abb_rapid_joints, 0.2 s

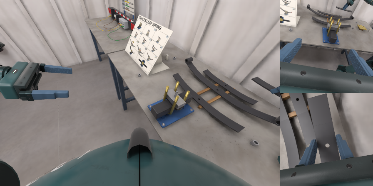R joints 51 75 -39 51 -87 79 -51, 462 -659 113, 38 14 -92, 35 -94 0, 44. L joints 6 43 25 126 -69 85 -33, 362 230 258, 30 -89 -34, -94 -33 4, 110. Torso joints 407. Base. Head 0 48. Camera 108 -1 483, 67 0 -74, 0 -100 0
T_ROB_R: MoveAbsJ [51.5,75.4,-39.4,51.0,-86.9,79.0,-50.8], vmax, fine, tool0;
T_ROB_R: g_MoveTo 43.9;
T_ROB_L: MoveAbsJ [5.8,42.6,25.4,126.3,-68.9,85.4,-32.9], vmax, fine, tool0;
T_ROB_L: g_MoveTo 110.0;
Set_torso [407.0];
Set_base [0.0,0.0,0.0];
Set_head [-0.1,48.0];

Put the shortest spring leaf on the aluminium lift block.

T_ROB_R: MoveAbsJ [52.6,75.6,-40.0,60.1,-88.4,81.3,-42.5], vmax, fine, tool0;
T_ROB_R: g_MoveTo 33.9;
T_ROB_L: MoveAbsJ [5.7,42.6,25.6,126.3,-68.9,85.5,-33.0], vmax, fine, tool0;
Set_head [-0.1,47.9];
